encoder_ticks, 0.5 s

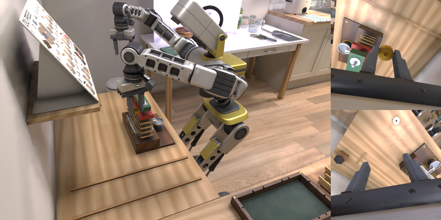R joints 135 42 -105 88 -58 106 -9, 421 -219 1098, 0 0 -100, -83 56 0, 67. L joints 125 37 -106 73 -65 104 -45, 495 244 1060, 0 0 -100, 99 17 0, 29. Torso joints 301. Base. Camera 673 941 1539, -32 -76 -56, -93 38 2
3578,2527,853,3053,1392,3257,1946,67,3473,2472,839,2881,1306,3227,1532,29,301,0,0,2048

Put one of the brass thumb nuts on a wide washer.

3579,2527,853,3053,1392,3257,1947,67,3533,2443,861,2895,1356,3275,1697,19,301,0,0,2048
